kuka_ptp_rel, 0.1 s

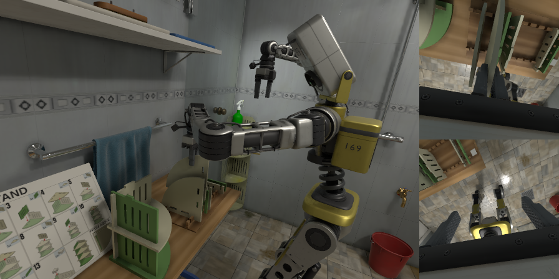R joints 147 24 -109 95 -39 94 -117, 348 -77 520, 0 0 -100, 0 -100 0, 110. L joints 78 61 -75 105 85 -94 54, 438 289 252, 3 -1 -100, 20 -98 2, 7. Torso joints 448. Base. Camera -108 928 602, 57 -77 -28, -79 -61 8

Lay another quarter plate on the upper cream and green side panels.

R: PTP_REL {A1 -0.04, A2 0.00, A3 -0.02, A4 -0.05, A5 -0.02, A6 0.01, A7 -0.05}
L: PTP_REL {A1 1.08, A2 3.36, A3 3.04, A4 2.27, A5 2.20, A6 1.56, A7 -5.41}
L: GRIP(0.4)
